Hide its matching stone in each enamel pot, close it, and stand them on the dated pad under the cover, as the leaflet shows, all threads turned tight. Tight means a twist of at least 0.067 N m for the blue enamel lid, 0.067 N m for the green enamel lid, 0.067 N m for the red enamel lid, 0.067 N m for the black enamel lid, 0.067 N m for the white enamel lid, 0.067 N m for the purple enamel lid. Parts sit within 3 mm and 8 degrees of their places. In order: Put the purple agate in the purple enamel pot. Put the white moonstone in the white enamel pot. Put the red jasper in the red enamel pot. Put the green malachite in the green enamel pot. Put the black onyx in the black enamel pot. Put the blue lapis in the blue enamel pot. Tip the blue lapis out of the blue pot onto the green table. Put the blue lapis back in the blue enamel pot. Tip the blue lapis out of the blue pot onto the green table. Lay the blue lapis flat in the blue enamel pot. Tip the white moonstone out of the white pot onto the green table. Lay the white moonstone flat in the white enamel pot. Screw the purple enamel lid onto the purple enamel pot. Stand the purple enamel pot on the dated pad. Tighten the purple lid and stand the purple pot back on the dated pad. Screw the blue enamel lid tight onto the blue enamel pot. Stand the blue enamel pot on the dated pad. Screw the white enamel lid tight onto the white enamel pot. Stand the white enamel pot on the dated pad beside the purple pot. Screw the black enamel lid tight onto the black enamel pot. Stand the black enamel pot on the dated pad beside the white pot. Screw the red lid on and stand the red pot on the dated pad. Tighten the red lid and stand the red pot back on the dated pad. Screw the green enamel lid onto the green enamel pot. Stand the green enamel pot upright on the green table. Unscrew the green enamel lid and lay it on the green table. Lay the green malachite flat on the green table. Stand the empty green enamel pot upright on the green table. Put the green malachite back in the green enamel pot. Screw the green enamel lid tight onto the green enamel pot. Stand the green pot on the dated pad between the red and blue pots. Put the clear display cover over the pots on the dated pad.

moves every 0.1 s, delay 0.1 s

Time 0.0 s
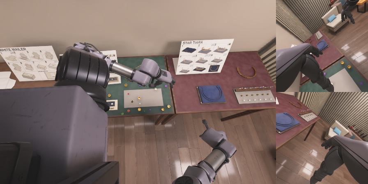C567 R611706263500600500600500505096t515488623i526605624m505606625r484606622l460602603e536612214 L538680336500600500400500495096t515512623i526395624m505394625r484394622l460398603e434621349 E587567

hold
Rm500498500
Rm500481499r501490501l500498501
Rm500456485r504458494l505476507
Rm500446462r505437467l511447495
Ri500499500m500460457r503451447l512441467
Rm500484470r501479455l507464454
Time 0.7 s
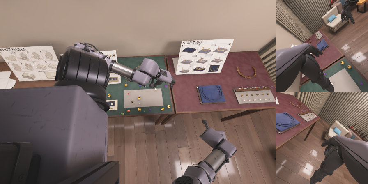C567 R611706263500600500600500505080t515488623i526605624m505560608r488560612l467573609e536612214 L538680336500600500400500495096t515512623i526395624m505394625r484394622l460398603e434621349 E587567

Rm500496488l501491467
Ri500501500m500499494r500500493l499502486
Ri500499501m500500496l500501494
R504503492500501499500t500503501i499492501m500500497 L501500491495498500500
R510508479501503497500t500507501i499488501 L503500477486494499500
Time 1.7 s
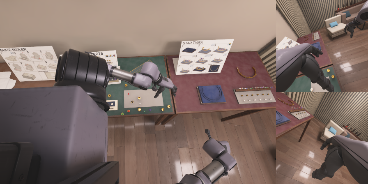C567 R618712248508600501600492498047t515502624i524585621m505543575r489540566l473538560e533621207 L540678317503593464402496481096t515512623i526395624m505394625r484394622l460398603e433629340 E587567

R512514451501505492500t500510486i499491493 L510480451469492500500
R510514447500504492500t500510491i499490498 L510477454470494500500
R510512443499504491500t500510495 L510475456471495500500
R508511442499504491500t500510499i499495500 L509475463475496500500
R504511439499504490500t500505500i500496500 L507476468478497500500
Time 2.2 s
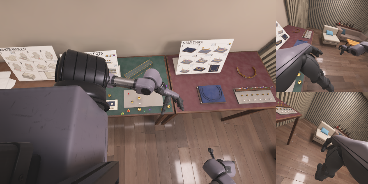C567 R625718222522598501597478489023t515519609i523569610m505543575r489540566l473538560e530629195 L546667291510563423405483474096t515512623i526395624m505394625r484394622l460398603e435638328 E587567

R503508437498503490500t500502500 L505481477484498500500
R499506437497501490500t500501500i500498500 L502491489492499500500
R497504435497500490500t500502500
R493502433497499490500t500503500
R491498433496498491500t500502499i500497499m500500499l500500499
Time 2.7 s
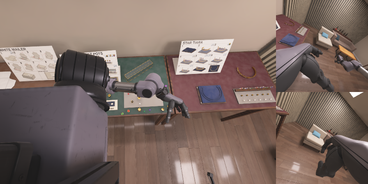C567 R626722186540592496591460487014t516526609i523565610m505543575r489540566l473538560e519639175 L548658281513543411406477475096t515512623i526395624m505394625r484394622l460398603e436642321 E587567

R488496434496497491500t500500499i500500499
R484493433495495491500t500501500
R481490436494493491500i500501500 L500500500
R480488446495492493500m500500501l500500501
R483489460496493495500e474505477
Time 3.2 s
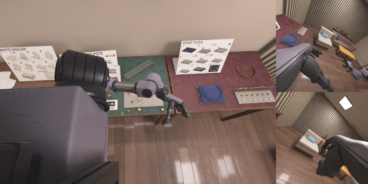C567 R620719155552585492585447497012t516527608i523565609m505543574r489540566l473538559e509642159 L548658281513543411406477475096t515512623i526395624m505394625r484394622l460398603e436642322 E587567

R487490474497494497500e479504486
R488490479497494498500e483501484
R488491476497495498500
R481487470495491498500
R470480462493485498500
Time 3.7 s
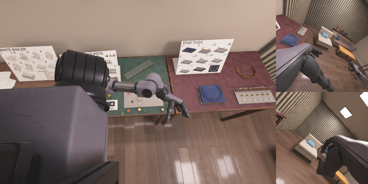C567 R613714139558581494581443511011t516528608i523565609m505543575r489540566l473538560e499643148 L548658281513543411406477475096t515512623i526395624m505394625r484394622l460398603e436642322 E587567

R459475460492479501500
R454472465492476504500
R452473475491474507500
R448475482491473511500
R448479490492474514500
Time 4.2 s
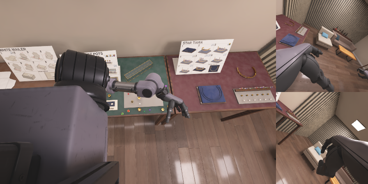C567 R592702122556583503573450547011t516528608i523565609m505543575r489540566l473538560e481634125 L548658281513543411406477475096t515512623i526395624m505394625r484394622l460398603e436641322 E587567

R449482495492475516500
R450485498492476517500
R452487500493478517500
R454488501493480517500
R456489501493482517500
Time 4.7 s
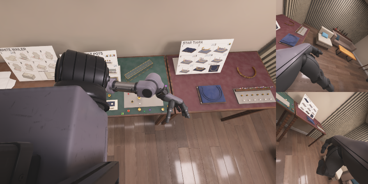C567 R566694120529595508555477580011t516528608i523565609m505543575r489540566l473538560e470615107 L548658281513543411406477475096t515512623i526395624m505394625r484394622l460398603e436642322 E587567

R461490501493484516500
R464491500494485516500
R474494500496490512500
R487497500498495506500
hold
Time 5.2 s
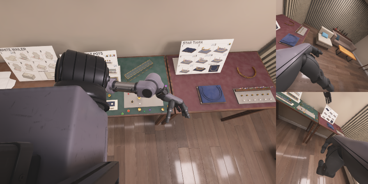C567 R545689120501600500534499594011t516528608i523565609m505543575r489540566l473538560e469601099 L548658281513543411406477475096t515512623i526395624m505394625r484394622l460398603e436642321 E587567

hold
hold
B500500502
B499501507
B498502514
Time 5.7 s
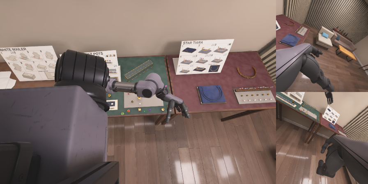C567 R544689120500600500533500594011t516528608i523565609m505543575r489540566l473538560e469601099 L548658281513543411406477475096t515512623i526395624m505394625r484394622l460398603e436642321 E587567

B496504521
R500500500 B495505528
B493506535
B492507542
B491508549
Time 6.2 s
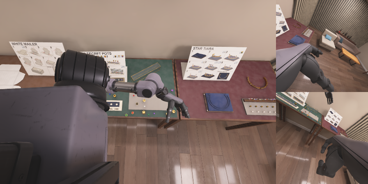C568 R551691118500600500531500595011t516528608i523565609m505543575r489540566l473538560e474603095 L551660279515543411406477473096t515512623i526395624m505394625r484394622l460398603e440644318 E587567

B491509555
B490509560
B488510565
B487511570
B487512574
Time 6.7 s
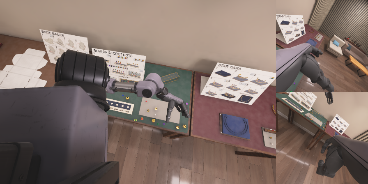C568 R546688123500600500530500595011t516528608i523565609m505543575r489540566l473538560e469601098 L545658284516543411407477472096t515512623i526395624m505394625r484394622l460398603e434641321 E587567

B486512578
B485512580
B484513585
B484514587
B484514588
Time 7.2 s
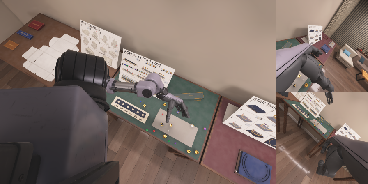C568 R545689122500600500530500595011t516528608i523565609m505543575r489540566l473538560e467601098 L544659283516543411407477473096t515512623i526395624m505394625r484394622l460398603e434642320 E587567

B484514590
B484513589
B484513588
B484513588
B484514588
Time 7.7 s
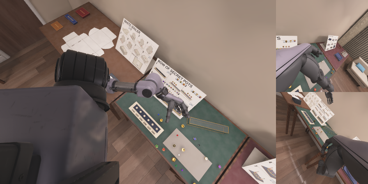C567 R544685121500600500530500595011t516528608i523565609m505543575r489540566l473538560e466597097 L543655282516543411407477472096t515512623i526395624m505394625r484394622l460398603e433638319 E587567

B485513584
B485513583
B485512579
B486512577
B487511571
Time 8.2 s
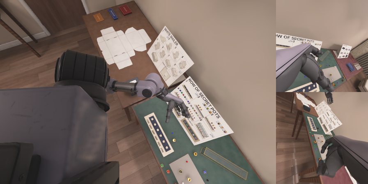C567 R544691122500600500530500595011t516528608i523565609m505543575r489540566l473538560e467603098 L543660283516543411407477472096t515512623i526395624m505394625r484394622l460398603e432643320 E587567

B488511568
B489510562
B490509557
B491508551
B492507544
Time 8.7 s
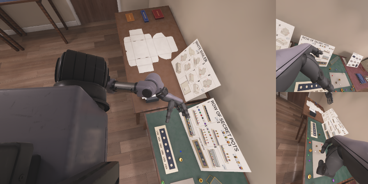C567 R548689122500600500531500595011t516528608i523565609m505543575r489540566l473538560e471601098 L548658283515543411406477473096t515512623i526395624m505394625r484394622l460398603e437641321 E587567

B494506538
B495505532
B496504525
B497503517
B498502510
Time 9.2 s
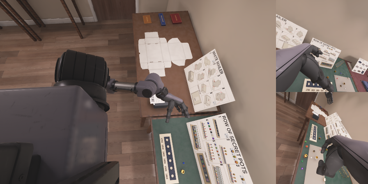C567 R545688120500600500532500595011t516528608i523565609m505543575r489540566l473538560e469601098 L546658281514543411406477474096t515512623i526395624m505394625r484394622l460398603e434641320 E587567

hold
hold
hold
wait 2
R500501500 L500501500
R500505500e500505500 L500505500e500505500
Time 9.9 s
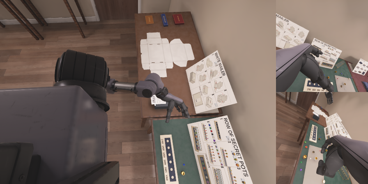C567 R544688120500600500532500595011t516528608i523565609m505543575r489540566l473538560e469600098 L547658280514543411406477475096t515512623i526395624m505394625r484394622l460398603e434641320 E587567

R500511500e500511500 L500511500e500511500
R500518500e500518500 L500518500e500518500
R500523500e499525502 L500523500e500522499
R500526500e499529503 L500526500e500523498
R500526500e499528503 L500526500e500522498
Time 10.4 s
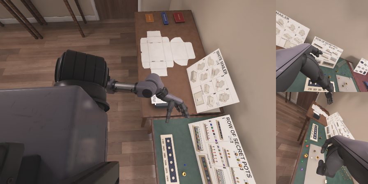C567 R546694121500600500532500595011t516528608i523565609m505543575r489540566l473538560e471607100 L549664282514543411406477474096t515512623i526395624m505394625r484394622l460398603e436647321 E587567

R500524500e499525501 L500523500e500522499
R500521500e500521500 L500521500e500521500
R500519500e500519499 L500519500e500521501
R500520500e500520499 L500521500e500521500
R500521500e500521500 L500521500e500521500
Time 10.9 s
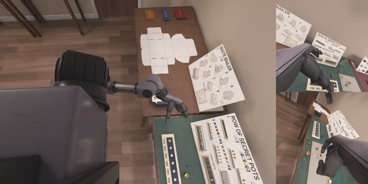C567 R547691118500600500534500594011t516528608i523565609m505543575r489540566l473538560e471604099 L551661279513543411406477476096t515512623i526395624m505394625r484394622l460398603e439642320 E587567

R500521500e500521500 L500521500e500521500
R500521500e500521499 L500521500e500522501
R500521500e500521500 L500521500e500522500
R500521500e500521500 L500521500e500522500
R500521500e500521500 L500521500e500521500
